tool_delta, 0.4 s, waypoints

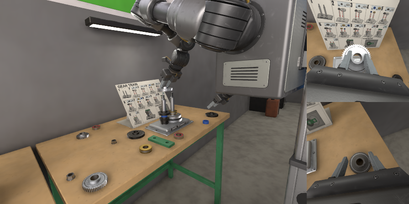R 400 287 1052, -42 71 57, 80 0 60, 62. L 63 108 924, -35 71 61, 87 0 50, 36. Base. Camera 358, -1 22 98, 100 6 0

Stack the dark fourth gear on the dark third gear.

R500500499 L485538491500500500464 B500500500
